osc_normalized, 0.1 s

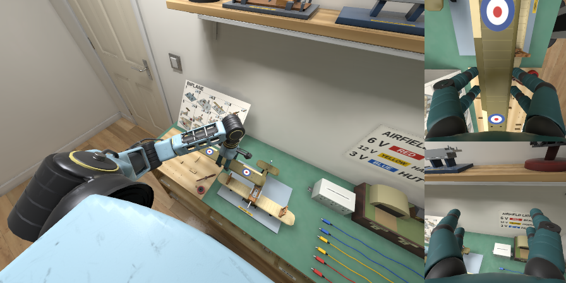R 444 -306 588, 94 18 -29, 17 -98 -5, 112, tips 19 -66 131, 19 66 131, -19 66 131, -19 -66 131. L 439 168 147, 0 0 -100, -100 2 0, 52, tips 19 34 131, 19 -34 131, -19 -34 131, -19 35 131. Base. Head 33 52. Camera 116 40 729, 52 34 -79, 54 -84 0

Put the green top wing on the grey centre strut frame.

[0.000, -0.003, 0.000, 0.000, 0.000, 0.000, -1.00, 0.000, 0.000, 0.000, 0.000, 0.000, 0.000, 0.000, 0.000, 0.000, 0.000, 0.000, 0.000, -0.041, -0.143, 0.045, 0.001, 0.004, -0.006, 0.33, 0.000, 0.000, 0.000, 0.000, 0.000, 0.000, 0.000, 0.000, 0.000, 0.000, 0.000, 0.000, 0.000, 0.000, 0.000, 0.000, 0.000]
